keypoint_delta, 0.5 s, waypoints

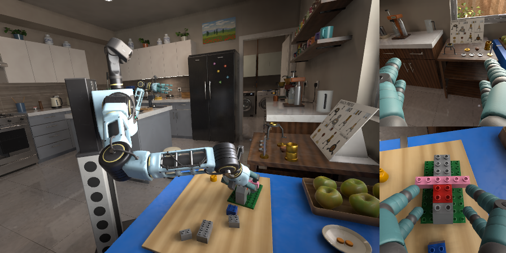R 169 353 575, 39 71 59, 84 0 -55, 63, tips 19 -40 131, 19 40 131, -19 39 131, -19 -39 131. L -168 15 1422, 97 19 -14, -16 14 -98, 112, tips 19 66 131, 19 -66 131, -19 -66 131, -19 66 131. Base. Camera 439, -1 23 97, 100 6 0

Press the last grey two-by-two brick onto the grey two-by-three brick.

R490484452478511484458510526t500512499i500484498m500485498r500515498 L500500500500500500500500500 B500500500
